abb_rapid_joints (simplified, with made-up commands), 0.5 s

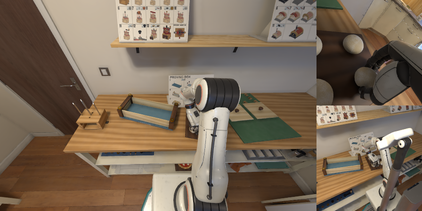R joints 4 30 102 -51 97 126, 494 -128 913, -1 -1 -100, -86 -52 2, 48, tips 22 33 176, 34 102 178, 9 103 178, -14 58 83, -30 58 75. Torso joints 544. Base. Head 0 44. Camera 24 156 1615, 72 0 -70, 0 -100 0
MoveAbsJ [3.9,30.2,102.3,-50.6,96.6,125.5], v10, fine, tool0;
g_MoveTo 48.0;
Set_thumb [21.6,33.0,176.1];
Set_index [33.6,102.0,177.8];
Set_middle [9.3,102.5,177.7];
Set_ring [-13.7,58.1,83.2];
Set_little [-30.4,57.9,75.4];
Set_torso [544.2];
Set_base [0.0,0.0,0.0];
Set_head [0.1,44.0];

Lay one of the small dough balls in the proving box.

MoveAbsJ [3.9,26.7,101.6,-52.7,101.9,121.7], v80, fine, tool0;
g_MoveTo 35.6;
Set_thumb [21.5,33.2,176.4];
Set_index [33.6,100.0,177.8];
Set_middle [9.3,100.5,177.7];
Set_ring [-14.2,58.4,87.7];
Set_little [-29.8,56.8,79.8];
